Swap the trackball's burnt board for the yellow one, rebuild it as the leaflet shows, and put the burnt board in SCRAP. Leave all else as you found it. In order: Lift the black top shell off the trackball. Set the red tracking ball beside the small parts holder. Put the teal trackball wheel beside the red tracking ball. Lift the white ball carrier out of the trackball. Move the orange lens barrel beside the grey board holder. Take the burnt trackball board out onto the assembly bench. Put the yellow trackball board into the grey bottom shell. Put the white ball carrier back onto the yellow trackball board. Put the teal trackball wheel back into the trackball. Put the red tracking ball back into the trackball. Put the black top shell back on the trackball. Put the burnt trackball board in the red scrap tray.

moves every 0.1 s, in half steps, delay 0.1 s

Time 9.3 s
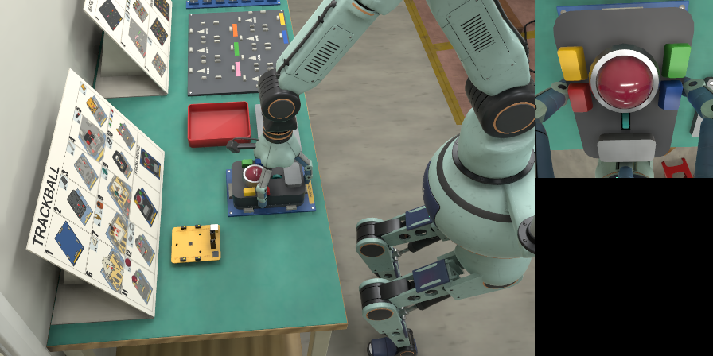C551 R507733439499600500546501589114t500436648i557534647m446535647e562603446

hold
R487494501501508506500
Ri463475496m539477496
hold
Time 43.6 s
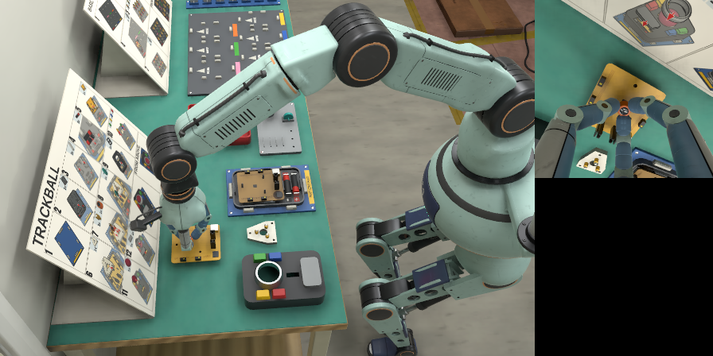C551 R463733402500600500492500600012t500486646i513507647m489506647e537633427

hold
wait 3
R500502500t500503499i496498498m504498498
Rt500501499i499499499m501499499
Rt500499500i501501500m499501500
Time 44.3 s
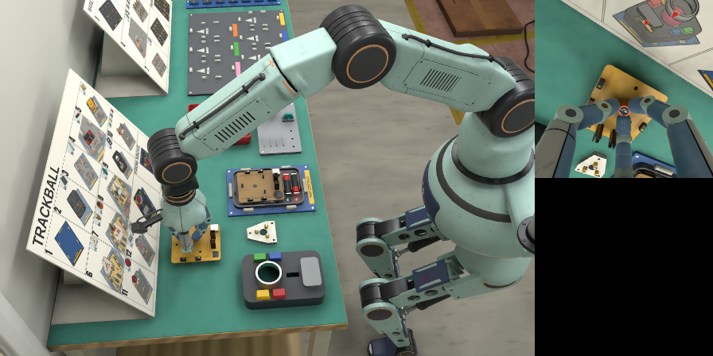C551 R463734402500600500492500600012t500486646i513507647m489506647e537634427

Rt500497500i503502500m497502500
Rt500496500i504502500m496502500
hold
Ri502501500m497502500
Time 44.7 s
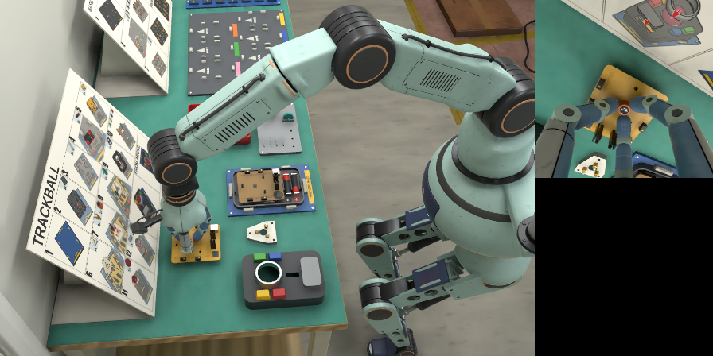C551 R463734402500600500492500600018t500483646i515509647m486508647e537634427

hold
Rt500499500
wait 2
R500482500
R503462503i499500500
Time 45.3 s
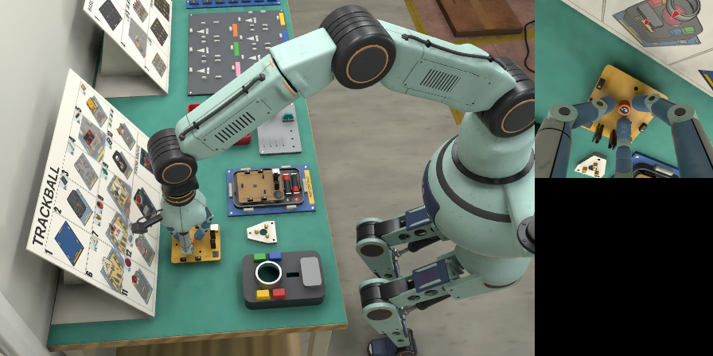C551 R463734402500600500492500600023t500481646i517510647m483510647e537634427

R520446515t500503499i495497498m505497498
R542446532t500502500i498499500m502499500
R563464549t500502499i496498498m504498498
R579488561t500498501i501501501m499501501
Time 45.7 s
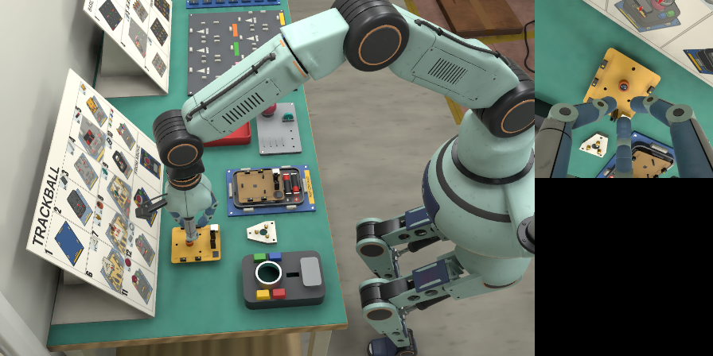C551 R469723407500600500492500600018t500482646i514508646m486508646e545620432

R584498568t500502500i496498499m503498499
R587500569t500503499i496498498m504498498
R587500569t500499500i501500500m499500500
R586498567t500499500i503502501m497502501
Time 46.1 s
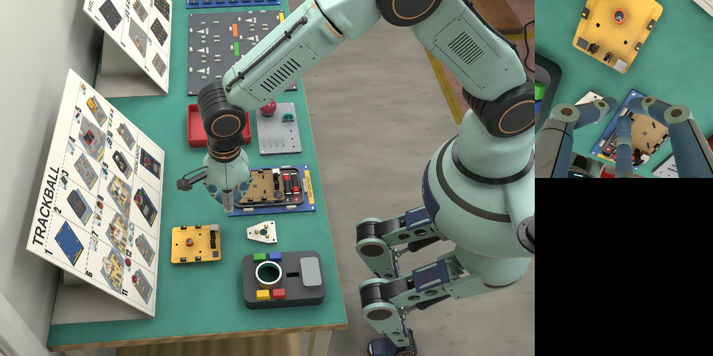C551 R485723420499600499492501600014t500484646i512507645m488507645e554610438

R580498563t500498501
R573500557502500499500t500500501
R553500542
R534500527
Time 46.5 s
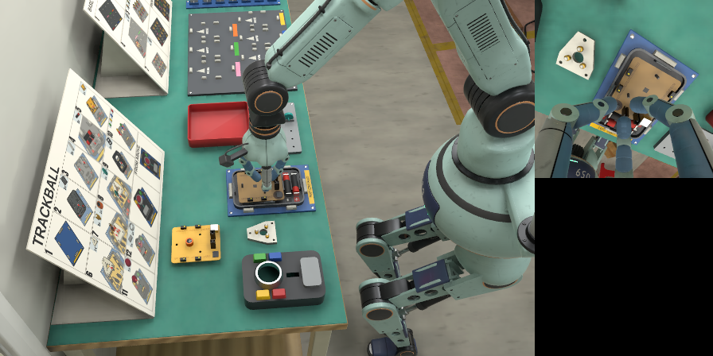C551 R503722434499600500492500600019t500482646i515509646m485509646e566600444

R516500512
hold
R500500500
hold
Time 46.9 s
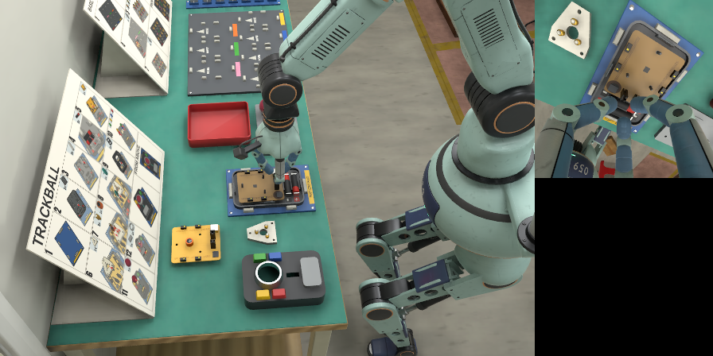C551 R508722437500600500492500600019t500482647i515509646m485509646e569598445

R498504501
R498520501500498500500
R499538503500496500500
R499544503
R498540501
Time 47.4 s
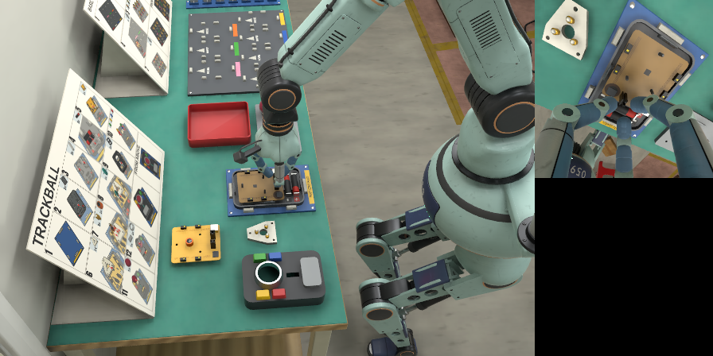C551 R507727438500600500490500600019t500482647i515509646m485509646e566600445

R500524500
hold
R503500501
Rt500505500i496498501m503498501
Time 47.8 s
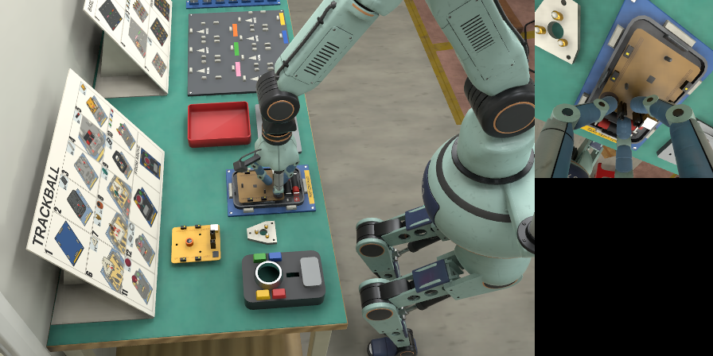C551 R507732438500600500490500600019t500482647i515509646m485509646e562603445

R500500500
Rt500505500i496497500m504498500
Rt500505500i495497500m505497500
Rt500501500i495497500m505497500
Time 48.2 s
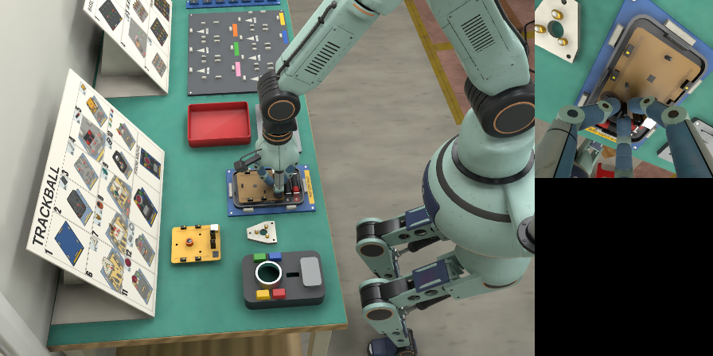C551 R507732438500600500490500600012t500487647i512507647m487507647e562603445

Ri495497500m505497500
Rt500504498i496497497m504497497
Rt500509496i492495494m508495494
Rt500510495i491495493m509495493
Rm508495495
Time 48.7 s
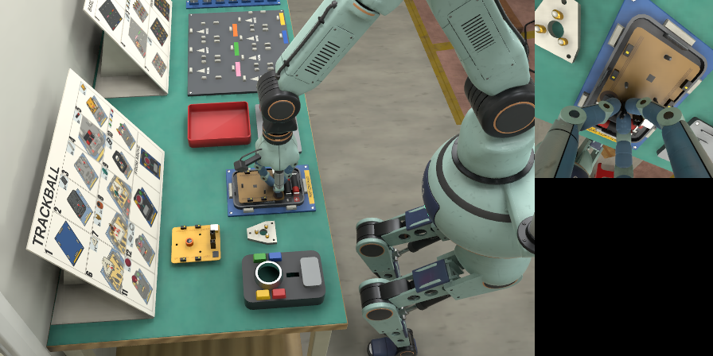C551 R507732438500600500490500600007t500488647i510505647m490506647e562603445

Rt500508496
hold
hold
R500488500
R500478500
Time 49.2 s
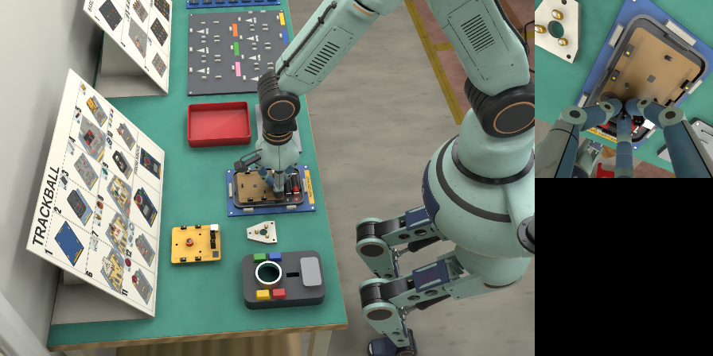C551 R507732438500600500490500600006t500489647i509505646m490506646e563602445

R500474500
R498472501
R496466500
R486464498
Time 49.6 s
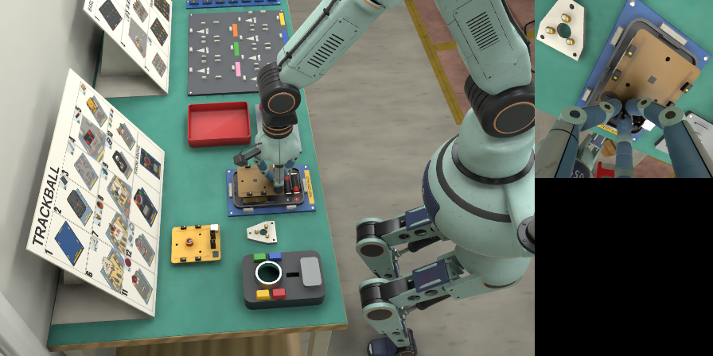C551 R507727438500600500490500600006t500489647i509506646m490506646e566600445

R458472494
R428486490
R410496489500502500500
R405500487500502500500
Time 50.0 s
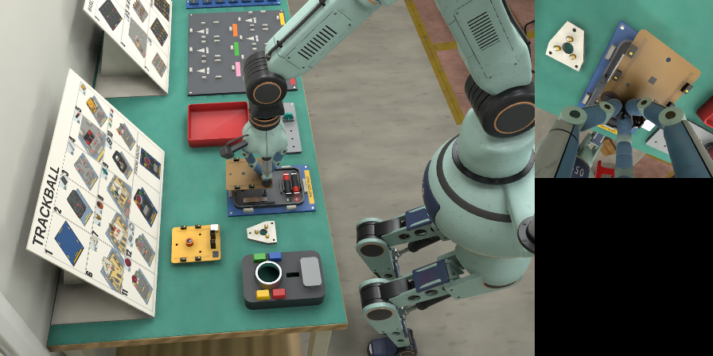C551 R496721436500600500490500600006t500489647i509506646m490506646e560604445

R405502487500502500500
R410508489
R431532491i492494495m508493495
R455556496
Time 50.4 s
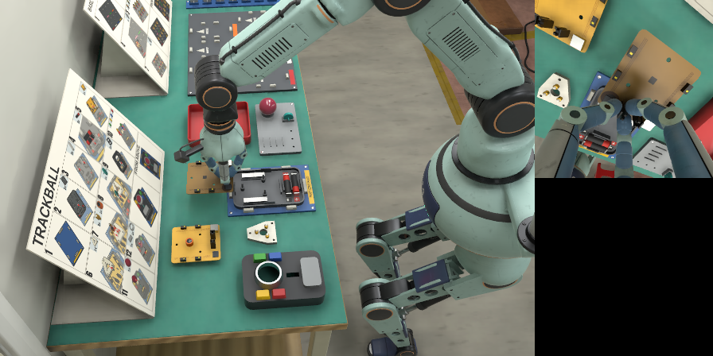C551 R476722434501600500492500600006t500489647i509506646m490506646e547616443

R478560499
R496550500
R502536499
R502526499t500506498i494496497m506495497
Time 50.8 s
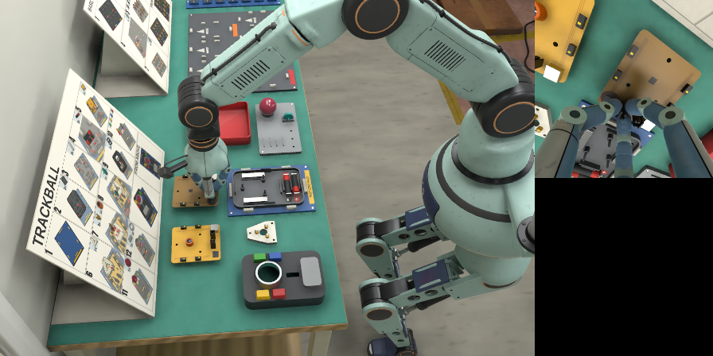C551 R472734433501600500492500600006t500489647i509505646m490506646e542622442

R500514500t500502499i498498499m502498499
Rt500499500i501501500m499501500
Rt500497500i503502500m497502500
Rt500495500i504503500m496502500
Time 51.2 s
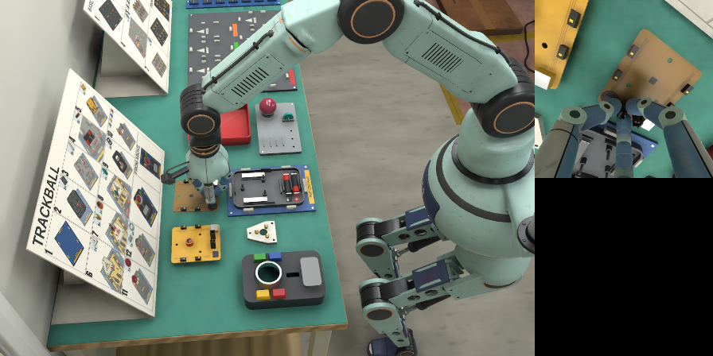C551 R472737433500600500492500600008t500488647i510506647m489506647e541623442

Rt500492500i507504500m493504500
Rt500494500m495503500
Ri504502500m497502500
hold
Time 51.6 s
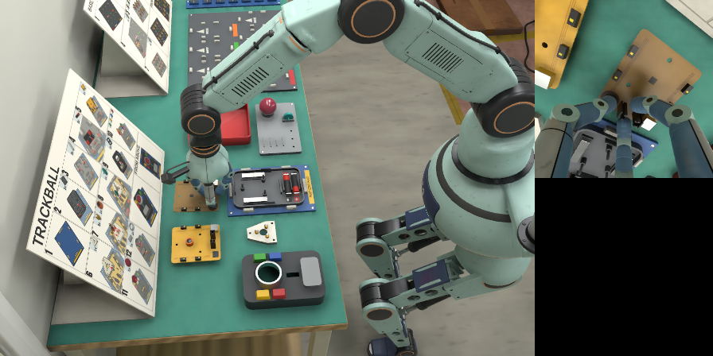C551 R472737433500600500492500600022t500480647i516509647m484510647e541623442

hold
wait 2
R500482500
R500460496t500502499i499499499m501499499
R503442477t500505498i495497498m505497498
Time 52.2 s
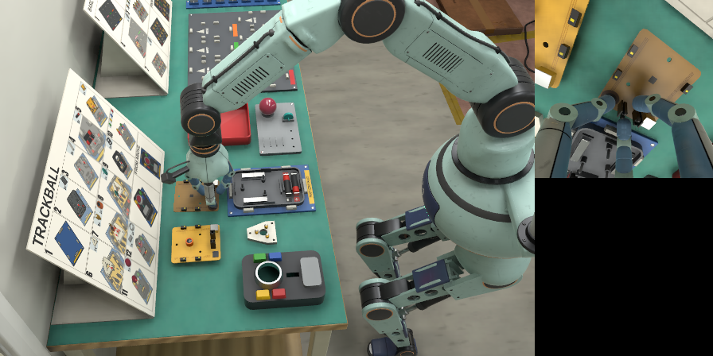C551 R472734433500600500492500600024t500480647i517510647m483510647e543621442

R503438453t500501500i500499500m500499500
R505460423t500503499i497498499m504498499
R508486400t500505498i494496497m507496497
R507500396t500499501i501501501m499501501
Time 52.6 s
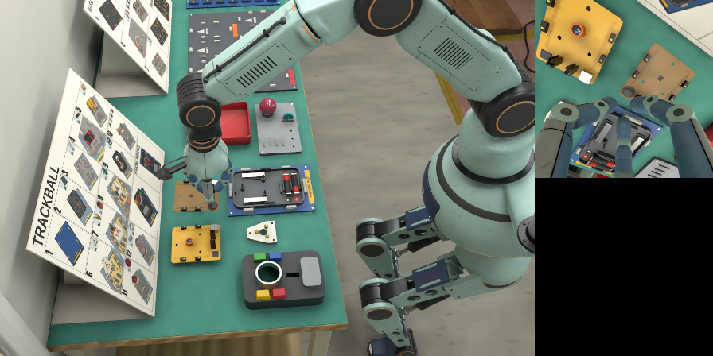C551 R473724423500600500492500600019t500482646i515508646m485508646e546618438

R508502405t500501500i498499500m502499500
R506500430t500497501i503502502m496502502
R505500456
R501500478t500499501
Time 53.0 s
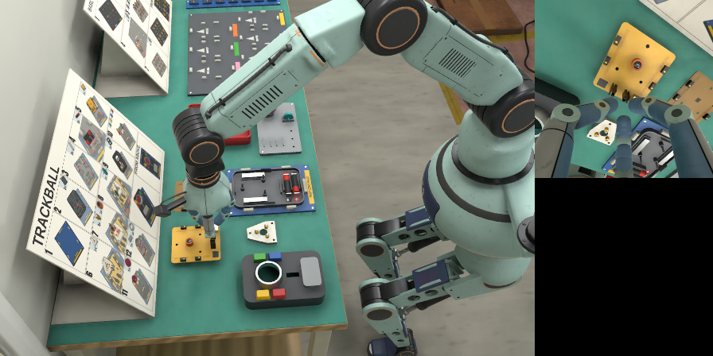C551 R474724404500600500492500600015t500484646i513507645m487507646e546620430

hold
hold
hold
hold
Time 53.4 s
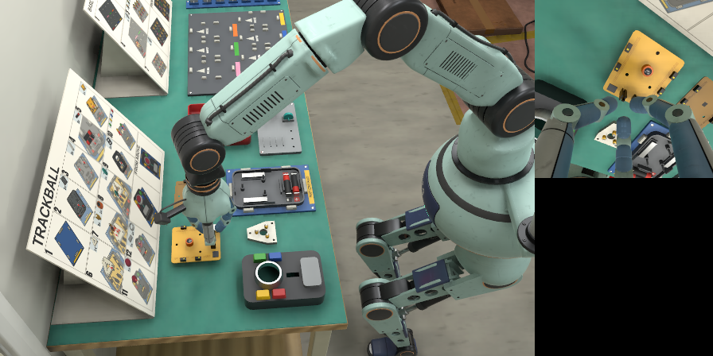C551 R475724401500600500492500600018t500483647i514508646m485508646e546620428

hold
R500520500
R498540501500502500500
R498546501
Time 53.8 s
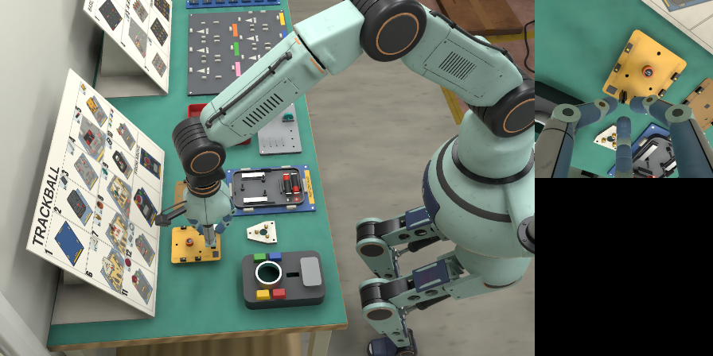C551 R474728401500600500492500600018t500483647i514508646m485508646e545622428

R500540500
R500522500
R500506500
hold
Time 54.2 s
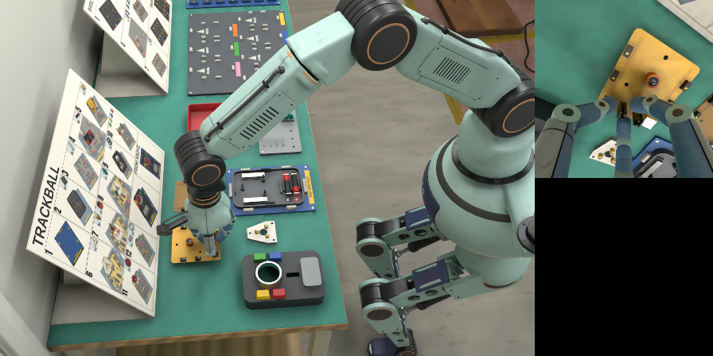C551 R474733401500600500493500600018t500483647i514508646m485508646e543625427

Rt500506500i497498501m504498501
hold
Rt500506500i496498500m504498500
Rt500506500i495497500m506497500
Rt500501499i495497499m502499499
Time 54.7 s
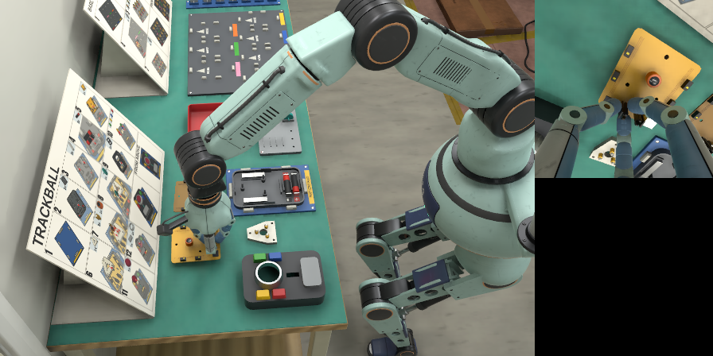C551 R474733401500600500493500600010t500488647i512506647m488507647e543625427

Rt500502499i498499499m502498499
Rt500505497i495497496m507496495
Rt500507497i494497496m508495495
Rt500506497i495497497m507496496
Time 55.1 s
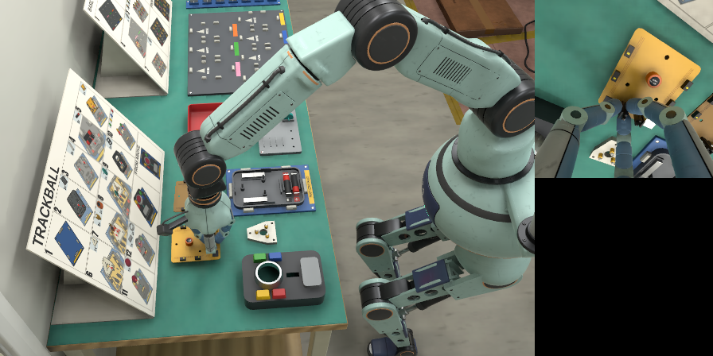C551 R474733401500600500493500600007t500489647i510506646m489506647e543625427

Rt500505498m506496497
hold
hold
R500492500
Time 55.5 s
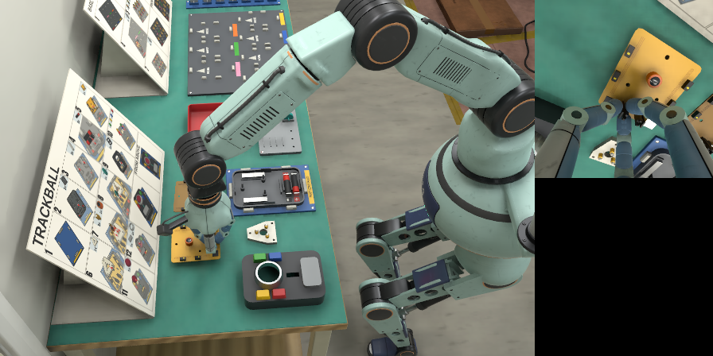C551 R474733401500600500493500600007t500490647i510505646m489506647e543625427

R500482500
R500470500
R504460505
R521458523
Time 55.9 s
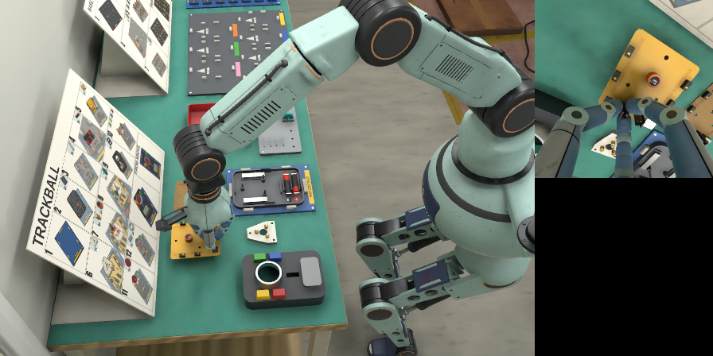C551 R474729401500600500493500600007t500490647i510505646m489506647e544623428

R542464545500498500500
R556478563i494498497
R562492571t500505497i493497497m507496496
R565500574t500506497i493497496m508495496
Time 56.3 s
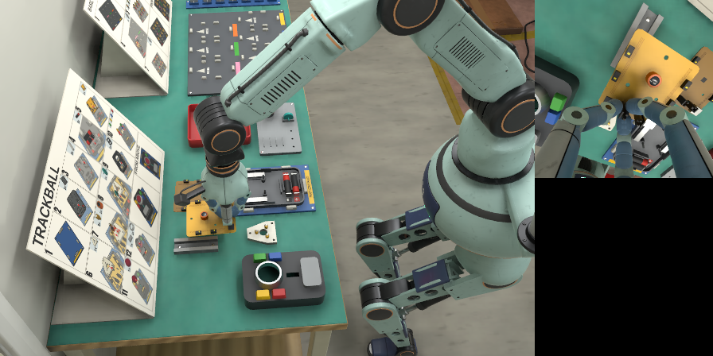C551 R484723412499600500492500600007t500490647i510506646m489506647e552613433

R566500576i492496496m509495495
R565498574502498499500t500506497
R564500570
R560504566
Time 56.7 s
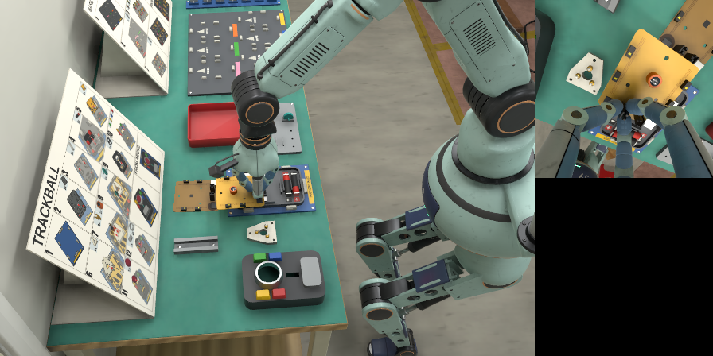C551 R498723428499600500491500600007t500490646i510506646m489506647e561603441

R550508554
R530518533
R510522513
R501516502
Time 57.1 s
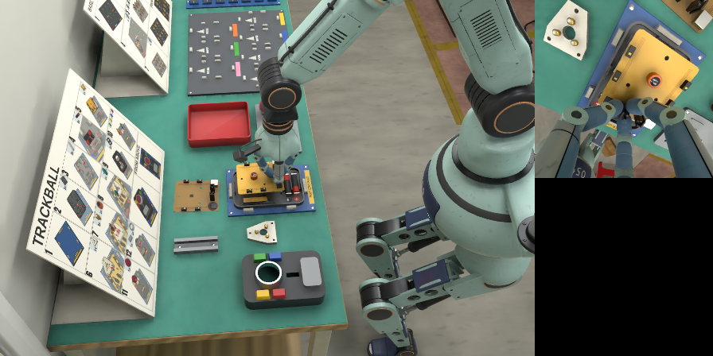C551 R507726438499600500491500600007t500490646i510506646m489507647e566600445

hold
hold
hold
R501506497503500503500
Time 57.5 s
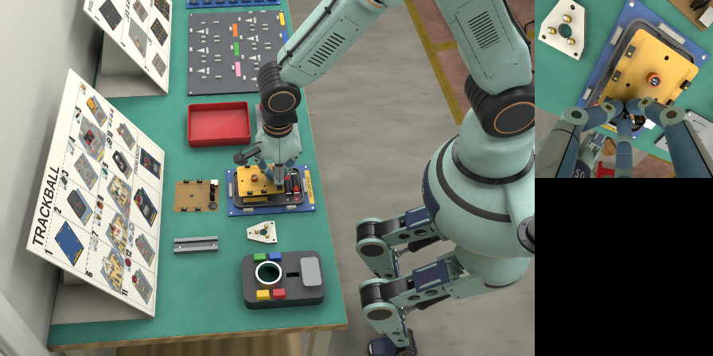C551 R507727438500600500491500600007t500490646i510506646m489507647e566600445

R501510493507502506500
R501508493506502504500
R499506498
R500508500
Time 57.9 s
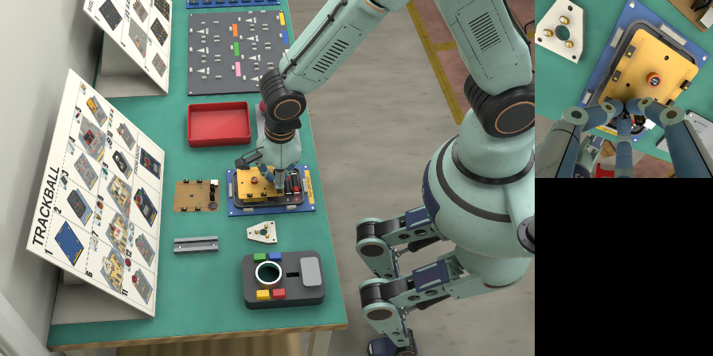C551 R507728437497600504492496600007t500490646i510506646m489507647e565600444

R501510502
hold
hold
hold
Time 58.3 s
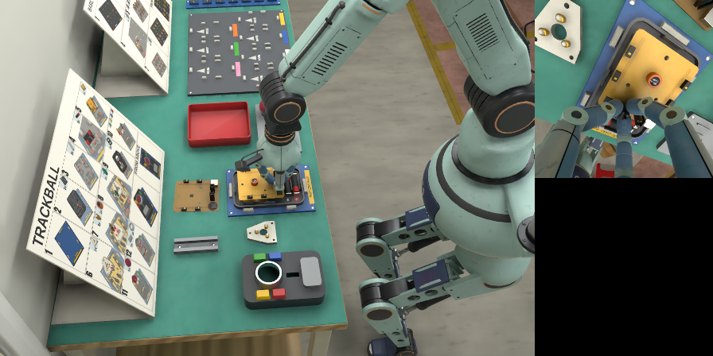C551 R507730437497600504492496600007t500490646i510506646m489507647e564601444

R500508500
R500516500t500504498i494497497m506496497
R500514500t500501499i498499499m502499499
Rt500499500i501501500m499501500
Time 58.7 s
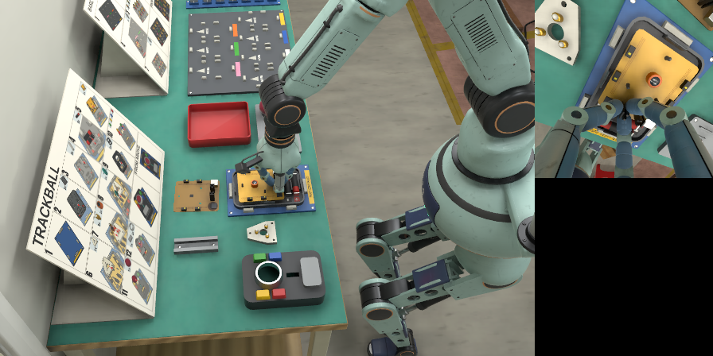C551 R507732437497600504492496600007t500490646i510506646m489507647e563602444

R500500500t500497500i503502500m497502500
Rt500495500i504503500m496502500
Rt500492500i506504500m494503500
Rt500494500i504502500m496502500
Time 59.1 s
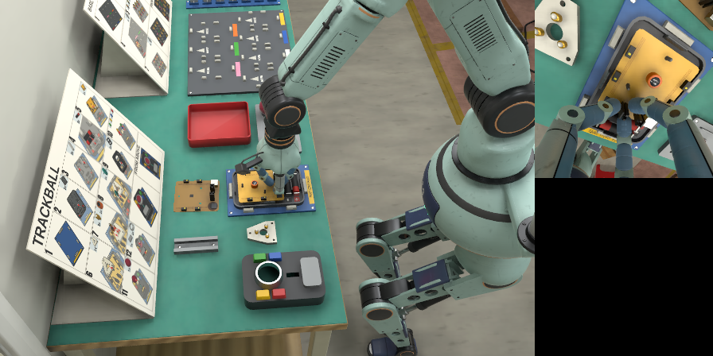C551 R507732437497600504492496600015t500486647i513508646m486508647e563602444

Rm498501500
hold
hold
R500484500
R499468498500502500500t500494500i505503500m495503500
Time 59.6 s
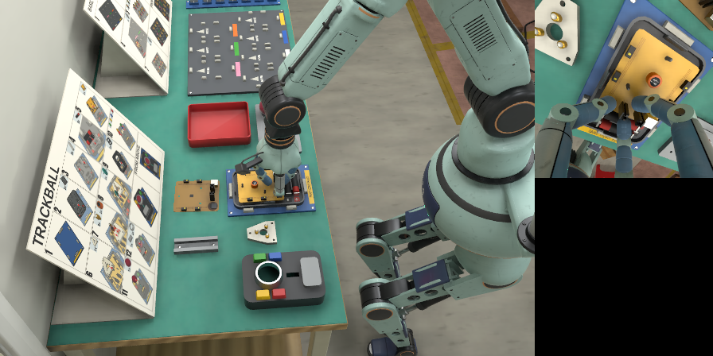C551 R507732437497600504492496600022t500481647i516509646m483510647e563602444

R497464488500506500500t500488500i510506500m490506500
R494470476498512501500i510506500
R489482459497522499500
R488494448497530499500
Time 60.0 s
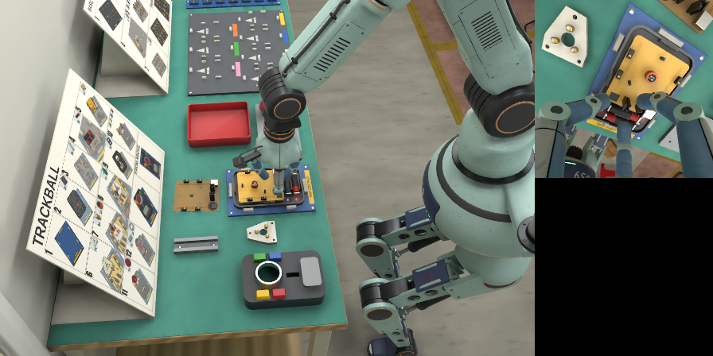C551 R507725434497600504496496600040t500471647i524514646m476514647e567599444

R485500441497534499500
R485500441497534499500
R485500441497534497500
R486502443497532499500
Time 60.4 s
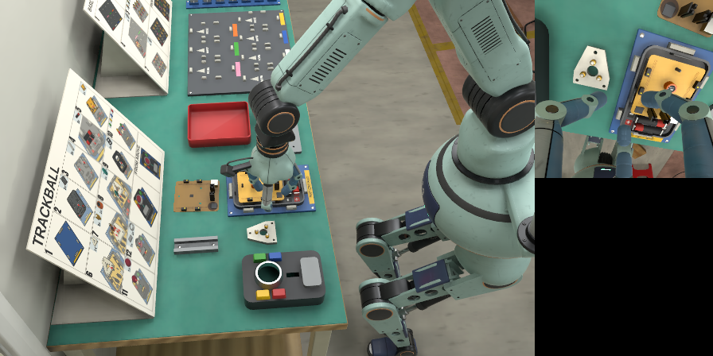C551 R504725422499600502520498598046t500469647i527516647m473516647e564602439

R488508453497528499500
R491514465497522499500
R496522480498512501500
R498524490498504501500
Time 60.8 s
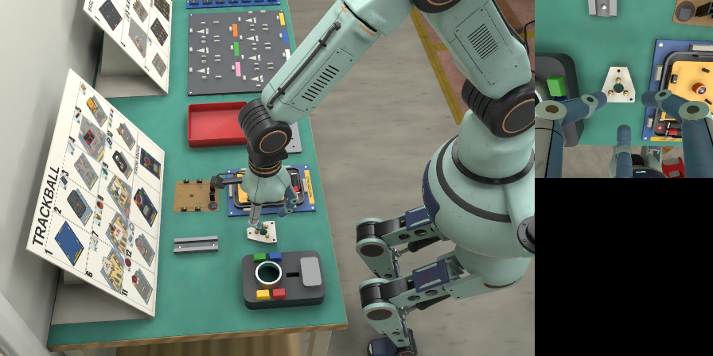C551 R501727411500600501542499591046t500469647i527516647m473516647e560606435

R501516497
hold
hold
hold
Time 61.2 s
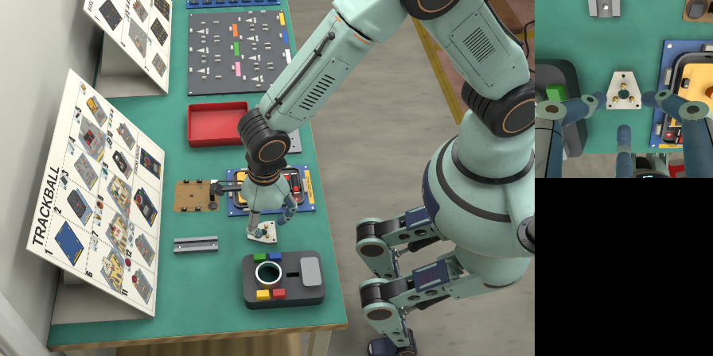C551 R501730411500600500543500590046t500469647i527516647m473516647e559607434

R497516499
R497534499
R498538501
R500532500
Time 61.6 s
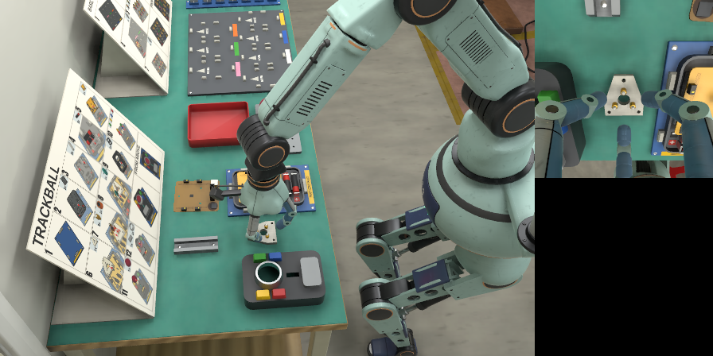C551 R501734410500600500543500590046t500469647i527516647m473516647e556608433

R501520502
R500506500
hold
Rt500505500i496498500m505497500
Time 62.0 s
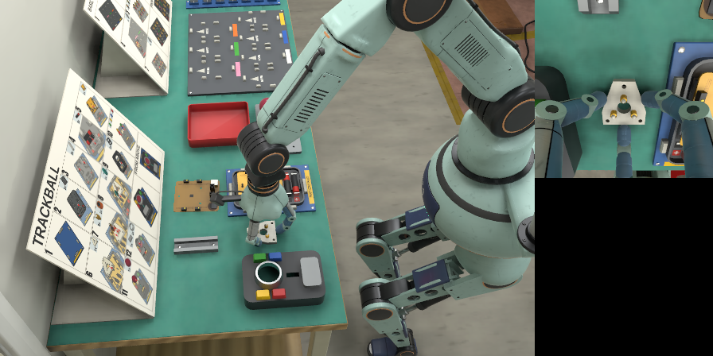C551 R501738410500600500543500591046t500469647i527516647m473516647e554610433

hold
Rt500505500i496498500m505497500
Rt500502499i497498499m504497498
Rt500505498i493496497m508495496
hold
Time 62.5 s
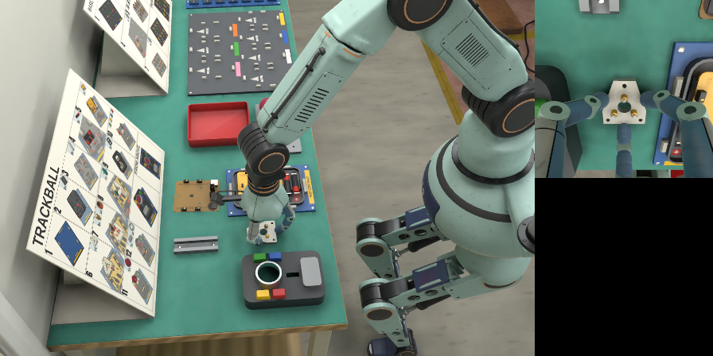C551 R501737410500600500543500591042t500472647i525515647m475515648e554610433

Rt500507498i492495497m508496497
Rm507496498
Rt500504499i493496498m508496498
R500504500t500505498i491495497m509495497
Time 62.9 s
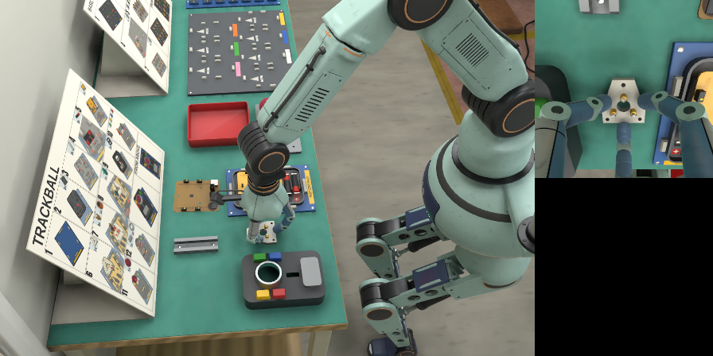C551 R501737411500600500543500591034t500476646i523513646m479512646e555610433

Rt500506498i490494496m510494496
Rt500507498i489494496m511494496
R500500500
R500494500
R500476500
R499456503
R497444523
